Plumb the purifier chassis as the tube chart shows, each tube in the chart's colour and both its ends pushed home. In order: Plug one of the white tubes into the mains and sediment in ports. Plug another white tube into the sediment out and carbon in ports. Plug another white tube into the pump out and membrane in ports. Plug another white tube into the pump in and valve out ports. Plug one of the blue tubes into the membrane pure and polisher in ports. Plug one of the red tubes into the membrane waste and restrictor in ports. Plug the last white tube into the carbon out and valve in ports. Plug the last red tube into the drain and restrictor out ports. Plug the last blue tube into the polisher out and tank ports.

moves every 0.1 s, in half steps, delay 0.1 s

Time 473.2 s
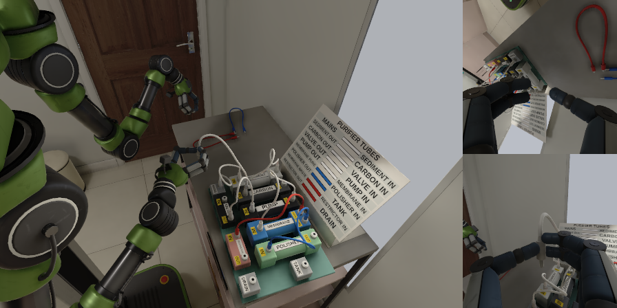C544 R480632390562482576577494436003t500491624i512511631m488512631e414656264 L464664482542579456533531589026t500522629i512479631m488479631e402659425

R498444497e500442500 L498444497e500442500
R498442497e500442500 L498442497e500442500
R498440497e500442500 L498440497e500442500
R498440497e500442500 L499440498e501442502
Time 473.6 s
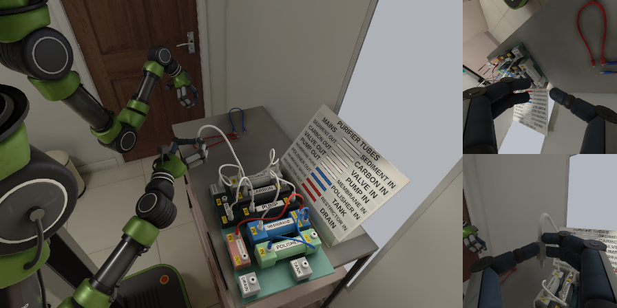C544 R480623390562482576577494436003t500491624i512511631m488512631e414647264 L464656482542579456533531589026t500522629i512479631m488479631e402650425

R499442498e500442500 L499442498e501442502
R499448498e500442500 L499448498e499442498
R499460498e499446498 L498458497e498448494
R498474497e499462498 L498472497e498464494
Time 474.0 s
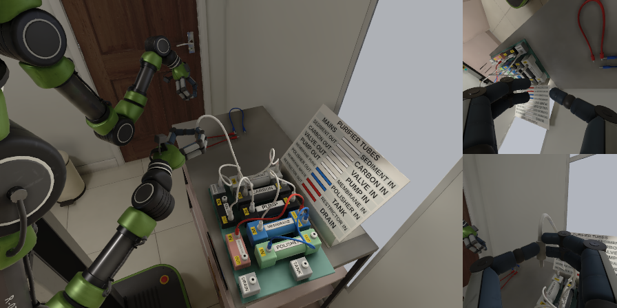C544 R480615390562482576577494436003t500491624i512511631m488512631e414640264 L464648482542579456533531589026t500522629i512479631m488479631e402643425

L498486497
hold
hold
R499496498
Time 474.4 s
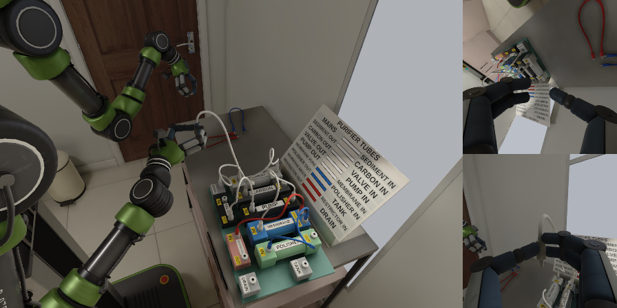C544 R480612390562482576577494436003t500491624i512511631m488512631e414636264 L464645482542579456533531589026t500522629i512479631m488479631e402639424

hold
hold
hold
hold
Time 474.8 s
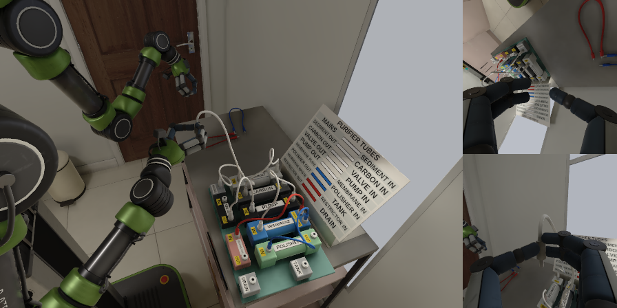C544 R480612390562482576577494436003t500491624i512511631m488512631e414636264 L464645482542579456533531589026t500522629i512479631m488479631e402639424

hold
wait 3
R503482498500498493500
R508464497500496483500
R516436495499492466500
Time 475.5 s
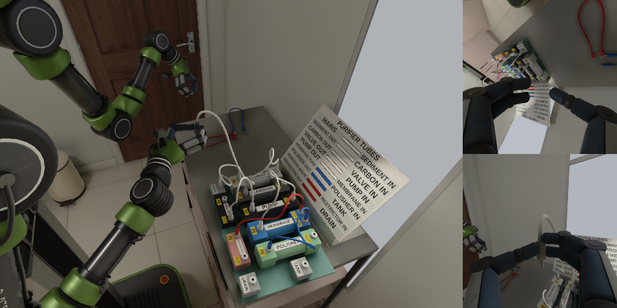C544 R480611390561481577577493436003t500491624i512511631m488512631e414636265 L464645482542579456533531589026t500522629i512479631m488479631e402639424

R525416494498490450500
R530406493493492433500
R529408496488492424500
R528420501485494416500
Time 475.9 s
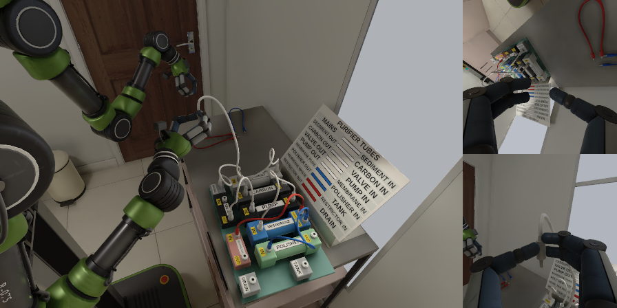C544 R484598390551467580575471440003t500491624i512511631m488512631e414639276 L464645482542579456533531589026t500522629i512479631m488479631e402639424

R530434510480494413500
R535448527477490412500
R539456543473484416500
R548460561468478424500
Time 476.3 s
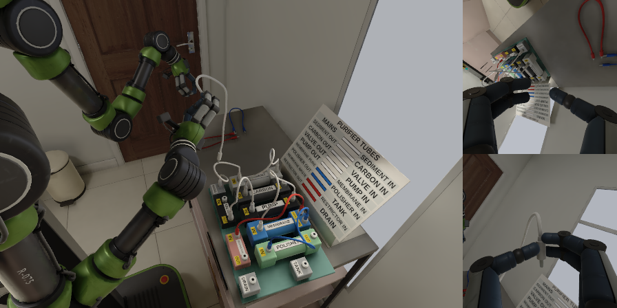C544 R488588393529457586555434448003t500491624i512511631m488513632e426643290 L464645482542579457533531589026t500522629i512479631m488479631e401639424

R553460575465472429500t500518487i500481486m500478485
R553462588461472434500
R547462600462476436500
R535468611465484439500
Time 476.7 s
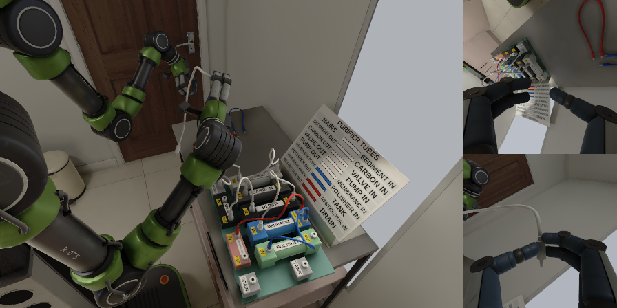C544 R496583405501468595529410469003t500491624i512511631m488513632e452641310 L464645482542580457533531589026t500522629i512479631m488479631e401639424

R524472619469492441500
R516478625472498441500
R508482628474502442500
R505486631478504444500
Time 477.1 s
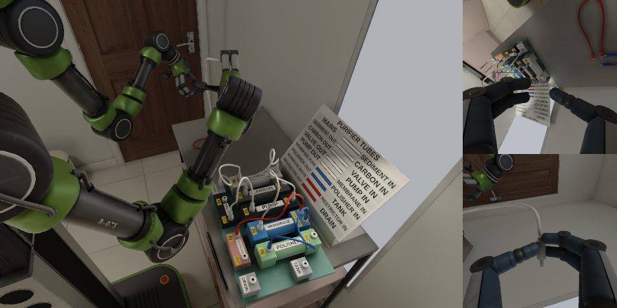C544 R500579425488487598499401486003t500491624i512511631m488512632e466632329 L464645482542580457533531589026t500522629i512479631m488479631e401639424

R500490632480506445500
R497492634480506445500
R493494632480508445500
R490496632480508445500
